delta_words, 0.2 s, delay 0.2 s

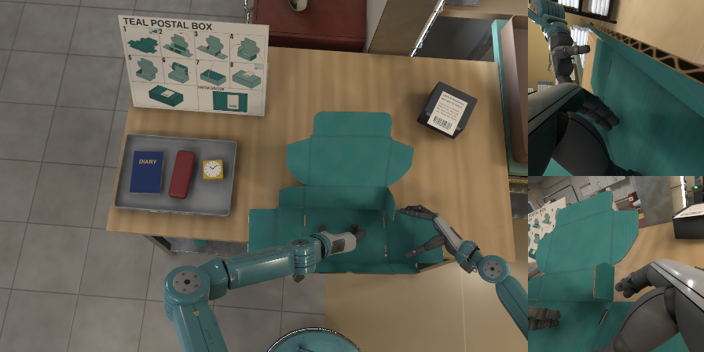R 383 1203 231, -86 50 1, 1 0 100, 96, tips 15 -12 123, 21 105 125, 4 106 125. L 207 1233 244, 7 81 58, -100 4 7, 65, tips 12 -7 124, 17 -86 125, 4 -88 125. Base. Camera 1249, 0 95 31, 100 0 0

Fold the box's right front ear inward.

R right 51 down 15 near 37 tipaway 0t500500500i500501500m500500500 L left 2 down 11 near 2 tipnear 1 tipleft 1 open 1t503501500i504499501m500501500
